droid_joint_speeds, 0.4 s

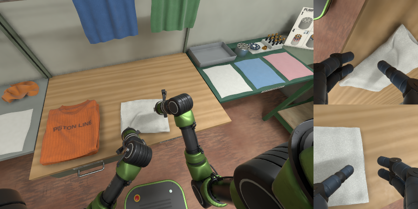R joints -12 -2 132 20 -94 103, 509 -138 926, 50 -24 -83, -12 -97 20, 40, tips 0 -29 145, 12 28 147, -12 28 146. L joints -50 -15 136 -50 -92 -109, 379 40 893, 35 -11 -93, 81 53 24, 39, tips 0 29 145, 12 -28 147, -12 -28 146. Torso joints 568. Base. Head -10 55. Camera 103 -13 1563, 56 -10 -82, -17 -98 0

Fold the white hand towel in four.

[0.15, 0.05, -0.08, 0.22, 0.05, 0.60, 0.69, 0.000, 0.000, 0.000, 0.000, 0.000, 0.000, 0.000, 0.000, 0.000, -0.10, 0.15, -0.11, -0.01, -0.23, 0.13, 0.69, 0.000, 0.000, 0.000, 0.000, 0.000, 0.000, 0.000, 0.000, 0.000, 0.000, 0.000, 0.000, 0.000, 0.00, 0.00]
